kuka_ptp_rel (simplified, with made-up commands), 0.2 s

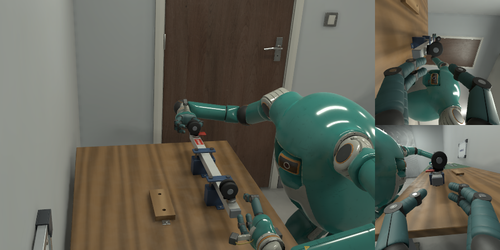R joints 8 59 34 85 151 -100 6, 352 -416 71, 15 99 0, 99 -15 -3, 42, tips 0 -30 145, 12 29 146, -12 29 146. L joints 63 100 -53 97 8 79 -113, 430 260 136, -11 -99 -4, -1 -4 100, 43, tips 0 31 145, 12 -30 147, -12 -29 146. Torso joints 354. Base. Camera 896 1099 753, -31 -87 -38, -95 31 5

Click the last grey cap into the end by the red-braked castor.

R: PTP_REL {A1 0.02, A2 0.02, A3 0.03, A4 -0.10, A5 0.00, A6 -0.09, A7 0.00}
R: GRIP(43.0)
L: GRIP(42.6)
